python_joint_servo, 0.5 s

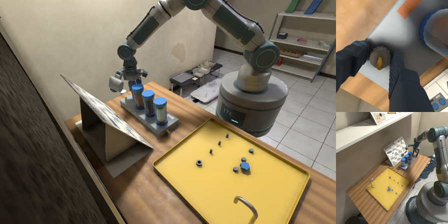R joints 41 47 84 6 50 16, 525 -399 57, 4 6 -100, 87 49 7, 38. Torso joints 142. Base. Camera 857 328 569, -47 -61 -64, -77 63 -4
arm.servo_j([0.708, 0.813, 1.458, 0.098, 0.880, 0.284])
arm.gripper.move(0.038)
torso.move(0.142)
base.move(0.000, 0.000, 0.000)

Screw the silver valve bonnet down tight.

arm.servo_j([0.707, 0.814, 1.455, 0.093, 0.907, -0.012])
